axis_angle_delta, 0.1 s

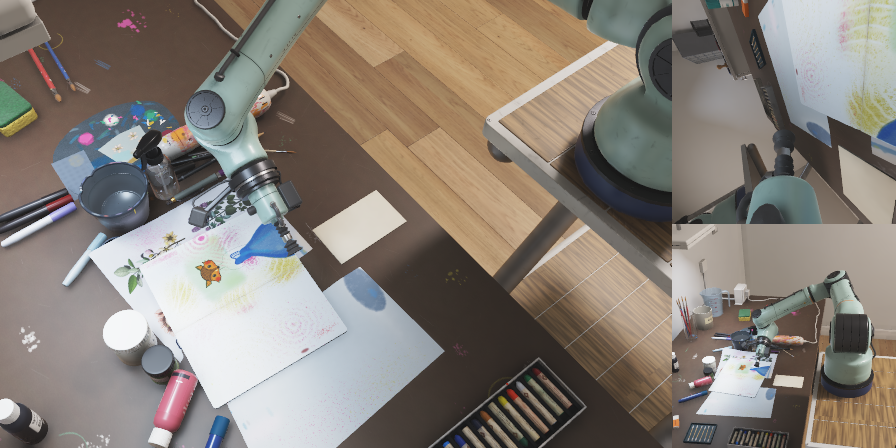R 633 -287 89, 7 90 -43, -3 -42 -90, 40. Camera 850 110 843, -32 -44 -84, -80 60 -1

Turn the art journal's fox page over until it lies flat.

position: 0.0 1.8 -1.0; rotation: -1.00 0.08 0.00 15.9
